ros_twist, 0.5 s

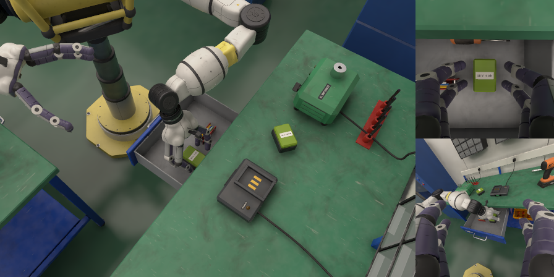R 624 -99 524, 43 82 -37, 76 -55 -34, 202, tips 29 -117 235, 29 116 235, -29 116 235, -29 -116 235. L 755 222 61, 33 20 -92, 52 -85 1, 101, tips 29 64 235, 29 -63 234, -29 -64 234, -29 63 235. Camera 1310 22 1327, -42 20 -88, 38 92 3

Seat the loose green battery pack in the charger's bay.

right_twist: {linear: {x: 0.000, y: 0.000, z: 0.000}, angular: {x: 0.00, y: 0.00, z: 0.00}}
right_gripper: {position: 0.202}
right_thumb: {thumb_x: 0.000, thumb_y: 0.000, thumb_z: 0.000}
right_index: {index_x: 0.000, index_y: 0.000, index_z: 0.000}
right_middle: {middle_x: 0.000, middle_y: 0.000, middle_z: 0.000}
right_ring: {ring_x: 0.000, ring_y: 0.000, ring_z: 0.000}
left_twist: {linear: {x: 0.002, y: 0.006, z: 0.184}, angular: {x: 0.00, y: -0.01, z: -0.07}}
left_gripper: {position: 0.102}
left_thumb: {thumb_x: 0.000, thumb_y: 0.000, thumb_z: 0.000}
left_index: {index_x: 0.000, index_y: 0.000, index_z: 0.000}
left_middle: {middle_x: 0.000, middle_y: 0.000, middle_z: 0.000}
left_ring: {ring_x: 0.000, ring_y: 0.000, ring_z: 0.000}
